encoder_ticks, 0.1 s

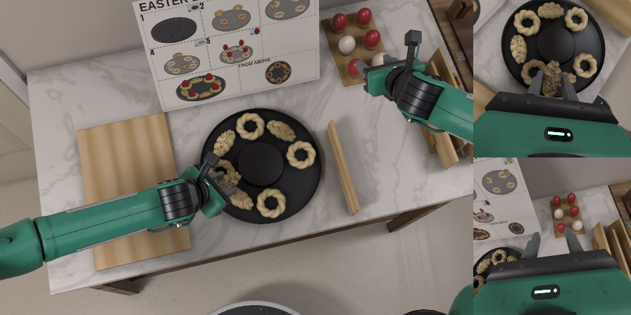R joints 66 89 -85 112 -141 40 63, 580 -552 210, 72 -15 -68, -20 -98 0, 52. L joints 81 10 -116 96 -123 30 31, 509 -155 76, 16 -58 -80, -97 -26 0, 37. Torso joints 718. Base. Camera 227 -62 1149, 29 -13 -95, -43 -90 -1
2799,3055,1079,3324,442,2501,2759,52,2971,2157,732,3142,648,2393,2400,37,718,0,0,2048

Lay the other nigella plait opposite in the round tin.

2797,3054,1078,3322,440,2499,2761,52,2914,2092,784,3119,535,2490,2538,34,719,0,0,2048
